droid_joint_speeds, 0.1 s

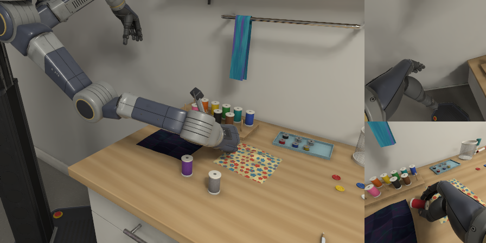R joints 30 53 12 33 47 -83 -33, 621 -332 937, -7 70 -71, 99 11 0, 23, tips 15 26 124, 24 63 125, 7 65 125, -10 40 60, -21 39 55. L joints -90 83 61 109 -114 -91 40, 384 91 1171, 4 -6 -100, -46 -88 4, 96, tips 15 12 123, 21 -106 124, 4 -106 125, -13 -107 122, -28 -104 102. Torso joints 658. Camera 401 -1060 1364, 14 89 -43, 99 -15 0

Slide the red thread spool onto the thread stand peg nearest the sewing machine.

[-0.10, -0.11, -0.13, 0.78, -0.17, -0.17, 0.22, 0.91, 0.000, 0.000, 0.000, 0.000, 0.000, 0.000, 0.000, 0.000, 0.000, 0.001, 0.008, -0.017, -0.006, 0.004, -0.021, 0.00, 0.00, 0.00, 0.00, 0.00, 0.00, 0.00, 0.00, 0.000, 0.000, 0.000, 0.000, 0.000, 0.000, 0.000, 0.000, 0.000, 0.000, 0.000, 0.000, 0.000, 0.000, 0.000, 0.000]
